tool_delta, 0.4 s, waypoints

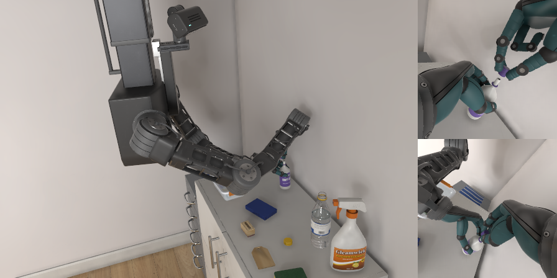R 240 785 1379, 1 100 -1, -29 2 96, 6, tips 15 34 125, 24 54 125, 6 55 125, -10 43 56. L 254 869 1383, 87 46 -20, -22 0 -98, 38, tips 15 -18 124, 21 -70 125, 4 -72 125, -12 -71 121. Base. Camera 955, -4 44 90, 100 9 0

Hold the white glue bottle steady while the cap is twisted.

R499500511500500500494t502513496i498493497m500493497r500500500 L492504496500500500485t501487498i500508498m500503499r500501500 B500500500
